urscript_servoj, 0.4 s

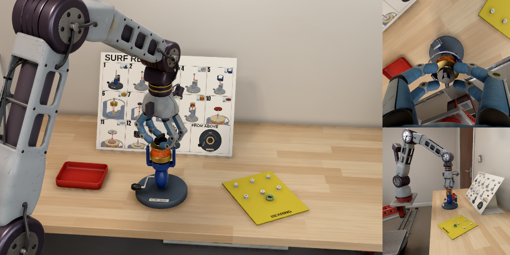R joints 29 21 103 1 56 92, 765 -256 164, 0 1 -100, -52 -86 -1, 25, tips 19 -21 131, 18 21 131, -18 21 131, -18 -21 131. Torso joints 334. Camera -517 -414 952, 87 5 -50, 7 -100 1
servoj([0.5127, 0.3733, 1.7963, 0.0103, 0.9717, 1.5973])
rq_move(204)
set_thumb([0.019, -0.021, 0.131])
set_index([0.018, 0.021, 0.131])
set_middle([-0.018, 0.021, 0.131])
set_ring([-0.018, -0.021, 0.131])
set_torso([0.334])

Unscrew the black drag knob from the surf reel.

servoj([0.5131, 0.3719, 1.7984, 0.0119, 0.9680, 2.5723])
rq_move(213)
set_thumb([0.019, -0.018, 0.131])
set_index([0.018, 0.017, 0.131])
set_middle([-0.018, 0.017, 0.131])
set_ring([-0.018, -0.017, 0.131])
